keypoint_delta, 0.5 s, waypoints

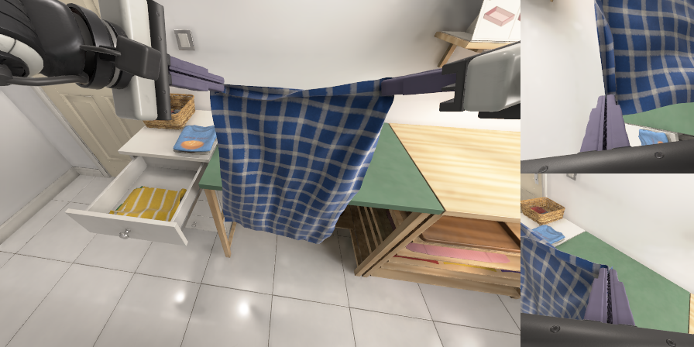R 221 120 325, -23 44 87, 94 -15 32, 2. L -84 131 368, 45 44 78, -7 89 -46, 2. Base. Head 0 45. Camera 1341, 0 71 71, 100 0 0

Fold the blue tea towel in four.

R500501502505499502496501499 L500501502500496503499504498 B624500500
